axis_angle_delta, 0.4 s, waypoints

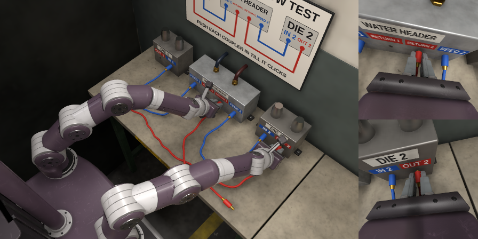R 667 -326 56, 78 1 -63, 1 -100 0, 16. L 663 -27 56, 75 3 -66, 3 -100 -2, 17. Base. Camera 42 -517 1117, 36 43 -83, 72 -69 -4

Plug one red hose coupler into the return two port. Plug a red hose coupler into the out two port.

right position: 1.5 0.0 0.0; rotation: -0.01 -0.99 0.15 1.2; gripper: 0.0
left position: 1.6 0.0 0.0; rotation: -0.15 -0.99 -0.03 1.0; gripper: 0.0
base: 0.0 0.0 0.0
